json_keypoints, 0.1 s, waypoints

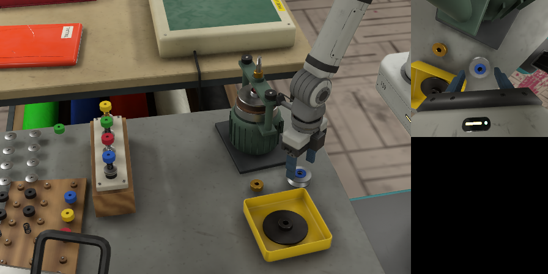R 482 190 49, 0 0 -100, -82 -57 0, 68. Base. Camera 920 1184 1020, -16 -75 -64, -98 21 0
{"arm": {"points": [482.4, 189.3, 168.8, 518.6, 214.9, 48.9, 446.1, 164.4, 48.8]}, "base": [0.0, 0.0, 0.000]}

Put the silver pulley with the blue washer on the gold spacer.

{"arm": {"points": [483.1, 188.0, 138.9, 519.2, 213.3, 18.9, 446.3, 163.4, 18.9]}, "base": [0.3, 0.0, 0.000]}
